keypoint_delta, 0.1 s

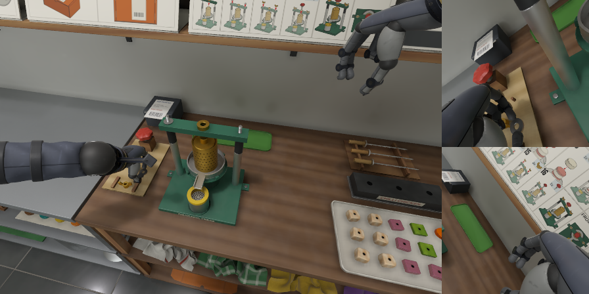R 241 191 346, 0 100 0, -23 0 97, 37, tips 15 21 125, 24 73 125, 6 72 125, -10 40 66, -21 39 60. L -241 531 390, 0 100 1, -3 1 -100, 9, tips 17 -29 107, 18 -63 108, 6 -44 67, -10 -41 60, -21 -40 54. Base. Camera 572, 0 73 68, 100 0 0

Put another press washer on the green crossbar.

R500500500499499504501499495t500500500i500500500m500500500r500500500l500500500 L507451490500500505500500496t500498499i501504498m500500501r500500500l500500501 B500500500
